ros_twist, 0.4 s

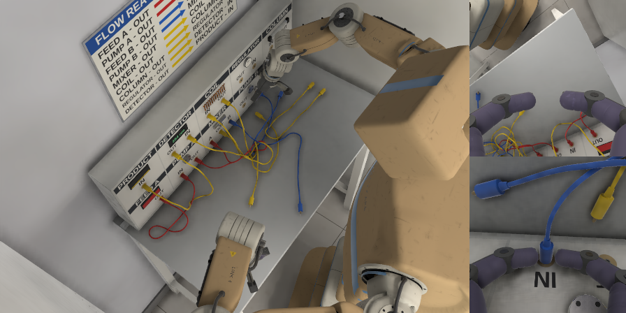R 521 -452 45, 34 -9 -94, 28 96 0, 15, tips 0 -17 129, 0 14 130. L 335 179 231, 9 -11 -99, 77 64 0, 22, tips 0 20 130, 0 -19 131. Base. Camera 134 492 1390, 25 -44 -86, -93 -35 -9

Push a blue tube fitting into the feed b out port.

right_twist: {linear: {x: -0.126, y: -0.018, z: 0.047}, angular: {x: -0.09, y: -0.23, z: -0.49}}
right_gripper: {position: 0.022}
right_thumb: {thumb_x: 0.000, thumb_y: 0.000, thumb_z: 0.000}
right_index: {index_x: 0.000, index_y: 0.004, index_z: 0.000}
left_twist: {linear: {x: -0.003, y: 0.000, z: 0.001}, angular: {x: 0.00, y: 0.00, z: 0.00}}
left_gripper: {position: 0.022}
left_thumb: {thumb_x: 0.000, thumb_y: 0.000, thumb_z: 0.000}
left_index: {index_x: 0.000, index_y: 0.000, index_z: 0.000}
cmd_vel: {linear: {x: 0.000, y: 0.000}, angular: {z: 0.000}}
